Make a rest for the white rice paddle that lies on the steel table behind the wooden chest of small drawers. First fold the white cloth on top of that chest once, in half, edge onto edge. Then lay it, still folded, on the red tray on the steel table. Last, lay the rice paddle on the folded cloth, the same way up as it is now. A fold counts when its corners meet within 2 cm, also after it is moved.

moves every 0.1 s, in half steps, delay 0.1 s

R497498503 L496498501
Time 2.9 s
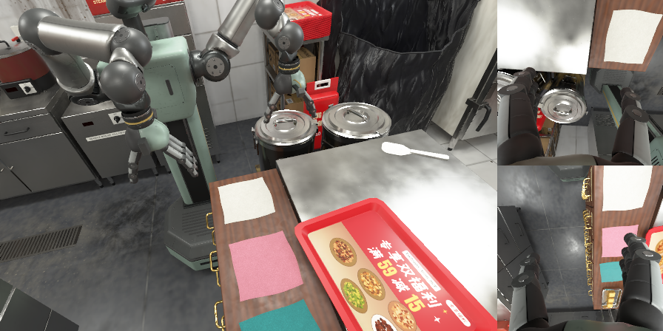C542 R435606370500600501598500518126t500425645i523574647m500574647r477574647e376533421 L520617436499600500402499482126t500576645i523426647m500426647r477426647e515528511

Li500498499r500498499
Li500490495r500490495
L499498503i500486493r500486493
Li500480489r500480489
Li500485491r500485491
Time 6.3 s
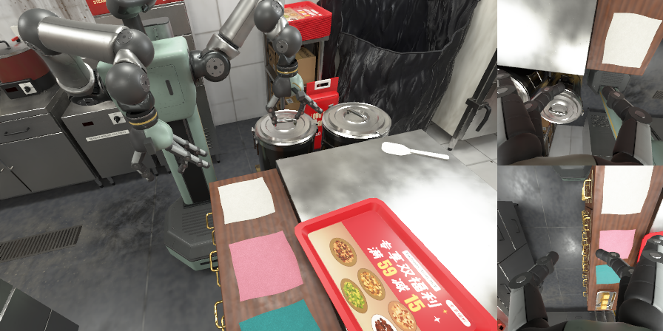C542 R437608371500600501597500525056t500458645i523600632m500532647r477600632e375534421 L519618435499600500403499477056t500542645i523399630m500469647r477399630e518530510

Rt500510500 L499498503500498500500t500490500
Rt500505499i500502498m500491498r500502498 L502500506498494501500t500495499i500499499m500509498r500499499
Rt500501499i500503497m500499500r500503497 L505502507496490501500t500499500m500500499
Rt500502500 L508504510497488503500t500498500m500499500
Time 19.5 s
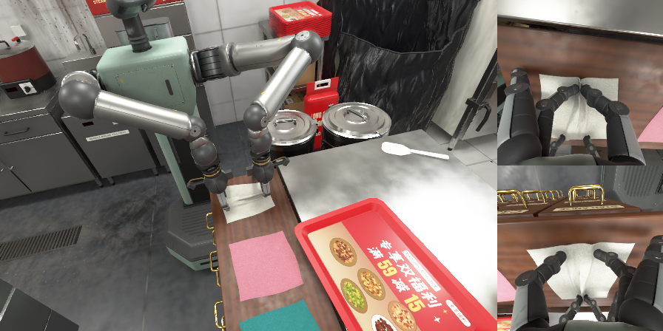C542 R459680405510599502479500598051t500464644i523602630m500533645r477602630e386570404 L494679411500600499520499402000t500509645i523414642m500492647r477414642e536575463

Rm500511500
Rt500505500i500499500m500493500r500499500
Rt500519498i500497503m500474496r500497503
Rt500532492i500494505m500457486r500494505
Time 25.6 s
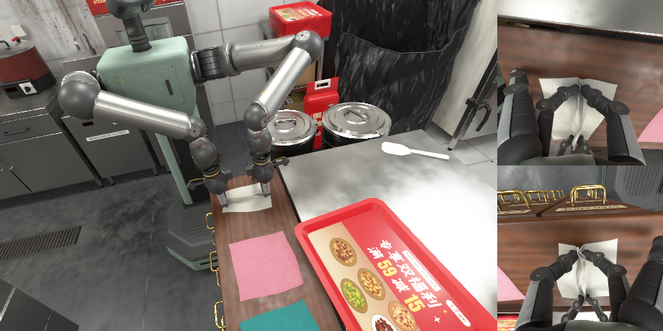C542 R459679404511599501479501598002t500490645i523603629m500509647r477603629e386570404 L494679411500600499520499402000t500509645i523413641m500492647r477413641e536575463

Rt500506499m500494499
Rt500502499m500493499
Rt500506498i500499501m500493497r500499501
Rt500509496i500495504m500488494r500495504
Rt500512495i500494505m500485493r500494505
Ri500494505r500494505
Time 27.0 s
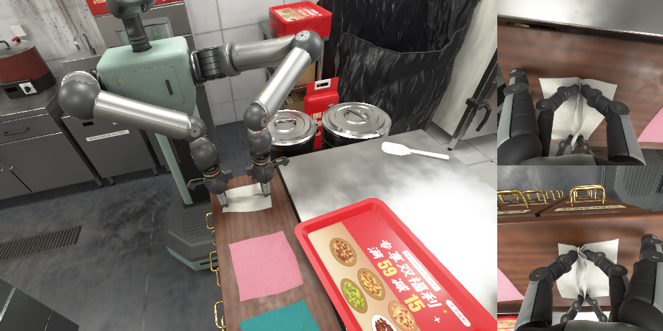C542 R459679405510599502479500598029t500477646i523596634m500524648r477596634e386570404 L494679411500600499520499402000t500509645i523413641m500492647r477413641e536575463

Rt500461496m500538496
R498508501t500470494m500528495
Rt500478495m500519496
R498502501t500486496
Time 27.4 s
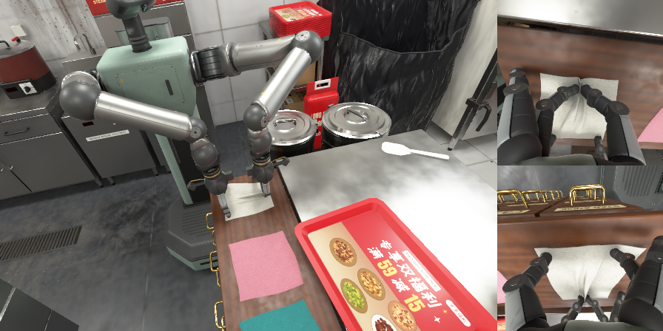C542 R459680404510599503479499598104t500439642i523603629m500561644r477603629e386571404 L494679411500600499520499402000t500509645i523413641m500492647r477413641e536575463

Rt500494498m500505499
R499498498t500511503m500493503
Rt500523504i500498502m500477504r500498502
Rt500533502i500496504m500460501r500496504
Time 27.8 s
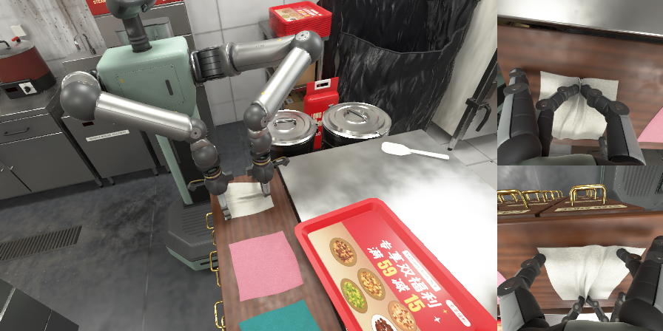C542 R460680404510599503479499598099t500442643i523602629m500559645r477602629e386571404 L494679411500600499520499402000t500509645i523413641m500492647r477413641e536575463

R498500501t500501502i500500499m500493502r500500499
R498504501m500503501
R500504500t500489500i500503497r500503497
Rt500496500
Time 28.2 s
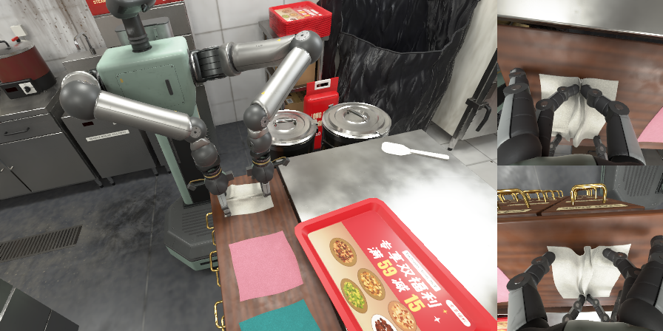C542 R460680404510599503479499598079t500448646i523601630m500545647r477601630e386570404 L494679411500600499520499402000t500509645i523413641m500492647r477413641e536575463

Rt500505500i500500501m500486499r500500501
R499504503t500516500i500496503m500471496r500496503
Rt500516500i500494505r500494505
R498504501i500494505m500484497r500494505
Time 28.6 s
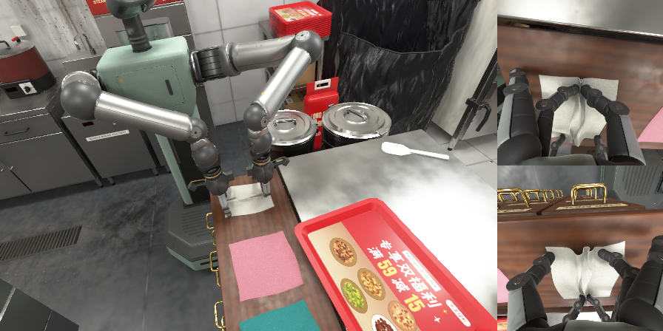C542 R460680403510599503479500598053t500454645i523599632m500524644r477599632e387570404 L494679411500600499520499402000t500509645i523413641m500492647r477413641e536575463

R499504503t500509499i500494505m500496500r500494505
Rt500503499i500505496m500519503r500505496
R499504503t500498499m500523503
Rt500493500m500522502
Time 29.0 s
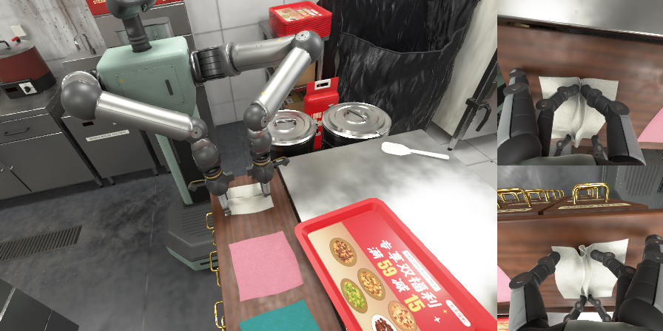C542 R460680403510599502479500598055t500458645i523600631m500531645r477600631e387571404 L494679411500600499520499402000t500509645i523413641m500492647r477413641e536575463

Rt500488500m500523501
R499504503m500523500
Rt500494500m500521499
R499504503m500516499
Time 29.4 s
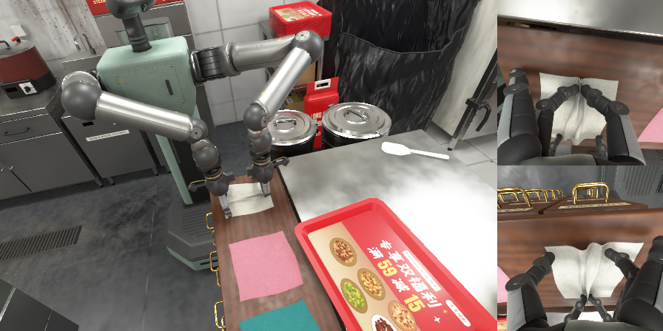C542 R460680403510599503479499598087t500448645i523603629m500553646r477603629e387571404 L494679411500600499520499402000t500509645i523413641m500492647r477413641e536575463

Re498516494
R498502501m500499501
Rt500498500m500493501
Rm500491501
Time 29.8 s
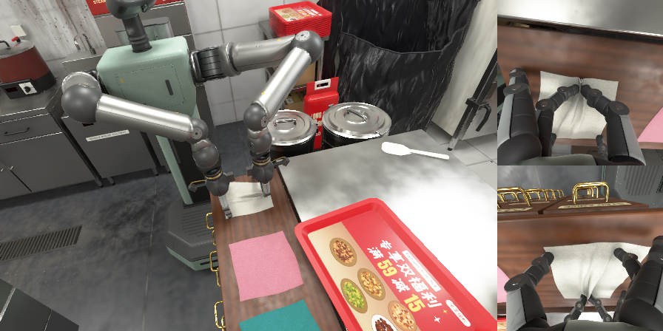C542 R461680403510599503479500598094t500448644i523603629m500560646r477603629e387572404 L494679411500600499520499402000t500509645i523413641m500492647r477413641e536575463

Rt500498501m500491501
Rm500491501
Rm500492501
Rm500492501
hold
